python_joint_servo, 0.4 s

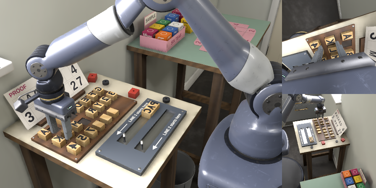R joints -26 52 67 0 62 -63, 550 242 53, -1 -1 -100, 100 -1 -1, 44. Torso joints 459. Base. Camera 37 655 607, 42 -71 -57, -86 -50 -1
arm.servo_j([-0.459, 0.900, 1.170, -0.002, 1.082, -1.105])
arm.gripper.move(0.044)
torso.move(0.459)
base.move(0.000, 0.000, 0.000)

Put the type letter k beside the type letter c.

arm.servo_j([-0.467, 0.926, 1.134, 0.001, 1.087, -1.097])
